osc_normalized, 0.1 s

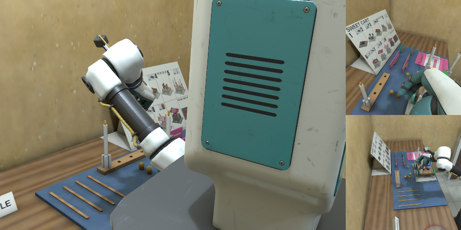R 459 -348 284, 49 -5 -87, -16 -99 -3, 40, tips 15 19 124, 24 74 126, 6 75 125, -10 40 66, -22 39 59. Base. Camera -130 403 617, 47 -81 -34, -86 -51 3

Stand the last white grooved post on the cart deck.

[-0.001, -0.003, -0.001, 0.000, 0.000, 0.000, 0.16, 0.000, 0.000, 0.000, 0.000, 0.000, 0.000, 0.000, 0.000, 0.000, 0.000, 0.000, 0.000, 0.000, 0.000, 0.000, 0.000, 0.000, 0.000]
